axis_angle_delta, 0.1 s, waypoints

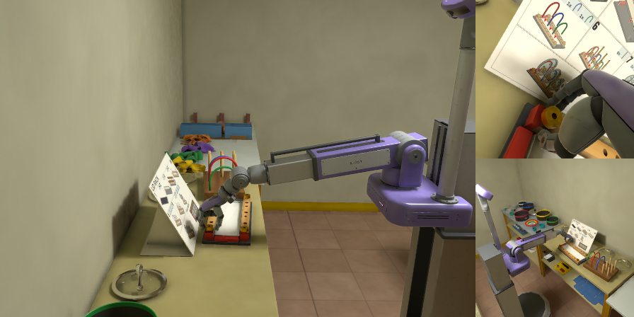R 776 44 901, -1 -1 -100, 99 -17 -1, 38, tips 15 21 122, 24 74 123, 7 74 123, -8 30 77, -18 32 69. Base. Camera 713 1623 1659, -2 -96 -29, -100 2 2

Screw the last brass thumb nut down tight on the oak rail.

position: 0.2 0.0 0.1; rotation: 0.03 -0.02 1.00 27.8; gripper: 3.9; thumb: -0.1 0.0 0.0; index: 0.0 0.0 0.0; middle: 0.0 0.0 0.0; ring: 0.0 0.1 0.1; little: 0.0 0.0 0.2
base: 0.0 -0.1 0.0
